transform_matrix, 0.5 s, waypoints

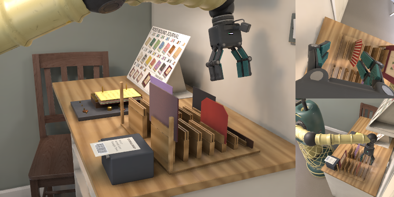R 919 -77 212, 8 -33 -94, -97 -24 0, 87. Base. Camera 505 -993 463, 17 93 -31, 98 -18 0
matrix: 0.231 -0.970 0.081 0.919 -0.913 -0.245 -0.327 -0.077 0.337 0.001 -0.941 0.212; gripper: 0.087
base: 0.000 0.000 0.000

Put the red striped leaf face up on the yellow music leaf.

matrix: 0.231 -0.969 0.082 0.854 -0.913 -0.246 -0.327 -0.070 0.337 0.001 -0.941 0.177; gripper: 0.022
